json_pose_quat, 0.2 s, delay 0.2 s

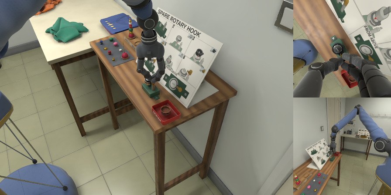R 435 -692 104, 1 -3 -100, 22 -97 3, 0, tips 0 -8 176, 15 8 177, -15 7 178. Base. Camera -296 -925 738, 67 24 -70, 30 -95 -4
{"arm": {"position": [0.435, -0.692, 0.104], "rotation": [0.014, 0.993, 0.113, 0.004], "gripper": 0.000, "thumb": [0.000, -0.008, 0.176], "index": [0.015, 0.008, 0.177], "middle": [-0.015, 0.007, 0.178]}, "base": [0.000, 0.000, 0.000]}

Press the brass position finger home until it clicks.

{"arm": {"position": [0.435, -0.693, 0.092], "thumb": [0.000, 0.020, 0.160], "index": [0.015, -0.012, 0.167], "middle": [-0.015, -0.016, 0.166]}}
